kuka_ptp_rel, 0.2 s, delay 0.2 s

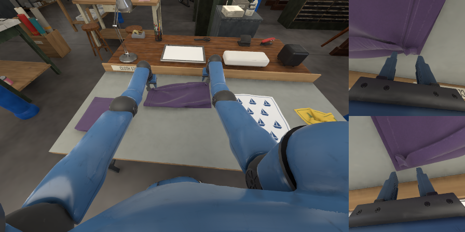R joints 15 62 36 -1 -73 2, 803 -413 872, 40 -13 -91, 29 96 -1, 43. L joints -15 68 24 0 -68 -1, 809 13 874, 38 -11 -92, 28 96 0, 43. Torso joints 547. Base. Head -11 55. Camera 102 -14 1462, 56 -11 -82, -20 -98 0

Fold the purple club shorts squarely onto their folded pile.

R: PTP_REL {A1 0.05, A2 -0.31, A3 2.91, A4 0.06, A5 -1.99, A6 -0.10}
R: GRIP(45.6)
L: PTP_REL {A1 0.03, A2 -0.41, A3 3.18, A4 0.01, A5 -2.30, A6 -0.03}
L: GRIP(45.7)
